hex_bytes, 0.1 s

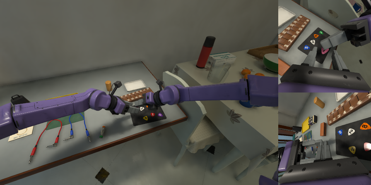R -7 467 436, -73 61 32, 69 64 35, 0. L -31 474 415, 68 64 35, 58 -19 -79, 50. Camera 590, 0 67 75, 100 0 0

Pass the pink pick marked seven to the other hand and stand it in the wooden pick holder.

8658448137B98187C8FFA7927ED7078697EC7E9775
